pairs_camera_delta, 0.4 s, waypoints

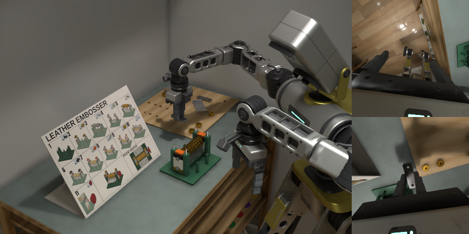R 13 -6 1834, 0 85 52, 63 -40 66, 21. L 189 161 1252, 1 86 51, -32 -48 81, 110. Base. Camera 1045, -1 -86 -51

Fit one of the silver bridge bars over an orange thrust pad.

R: position x=+64 y=+6 z=-115 rotation rx=-0.2 ry=-2.1 rz=-2.0 grip=-21 | L: position x=+0 y=+0 z=+0 | base forward=+0 left=+0 turn_left=+0.0
